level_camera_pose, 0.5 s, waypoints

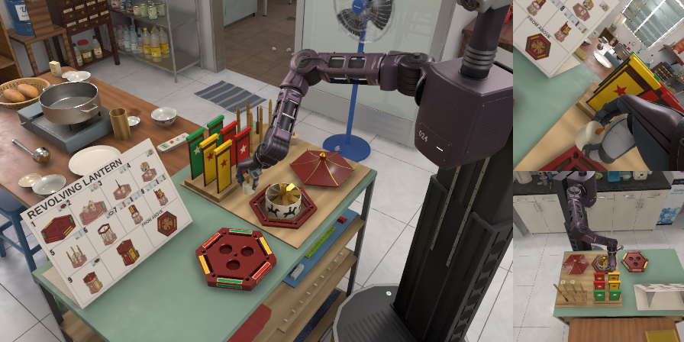R -32 943 1127, 0 100 1, -79 0 61, 30, tips 13 14 105, 20 57 106, 5 57 105, -8 34 48, -18 34 44. Base. Camera 1049, 0 62 78, 100 0 0
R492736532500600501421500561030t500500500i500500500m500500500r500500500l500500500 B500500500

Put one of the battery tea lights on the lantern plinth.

R482733504500600500404500528016t501517497i499493499m500493498l500501499
